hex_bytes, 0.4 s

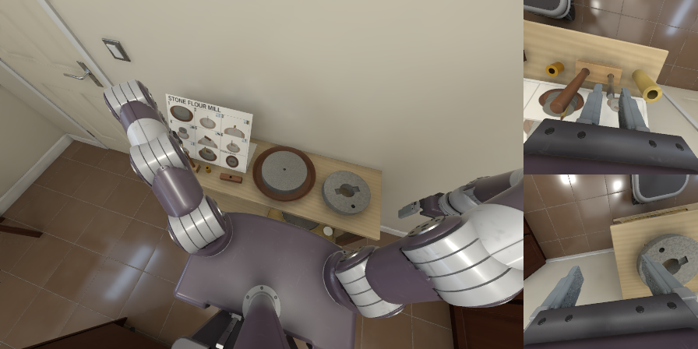R 527 639 169, 0 100 0, -95 0 30, 94. L -397 751 505, 0 100 -1, -95 1 30, 29. Base. Head 17 62. Camera 865, 0 89 47, 100 0 0

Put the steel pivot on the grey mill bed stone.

8068027FD8008008000008028048FB800800800B21800800800800800
